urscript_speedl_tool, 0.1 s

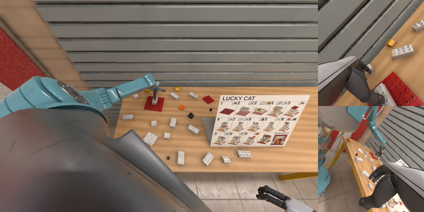R 371 509 -28, -10 98 14, -57 -17 81, 60, tips 15 10 125, 21 84 126, 4 85 125. L -22 614 594, 0 100 0, -17 0 -99, 48, tips 15 -3 125, 15 -89 126, 6 -44 74. Base. Head 45 52. Camera 661, 0 79 62, 100 0 0

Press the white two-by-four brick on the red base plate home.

speedl(in_tool([0.000, 0.000, 0.000, 0.00, 0.00, 0.00]), a=5) # right
rq_move(97) # right
set_thumb([0.000, 0.000, 0.000]) # right
set_index([0.000, 0.000, 0.000]) # right
set_middle([0.000, 0.000, 0.000]) # right
speedl(in_tool([-0.009, 0.001, 0.038, 0.00, 0.00, 0.00]), a=5) # left
rq_move(130) # left
set_thumb([0.000, 0.000, 0.000]) # left
set_index([0.000, 0.000, 0.000]) # left
set_middle([0.000, 0.000, 0.000]) # left
set_base([0.000, 0.000, 0.00])
set_head([0.00, 0.00])
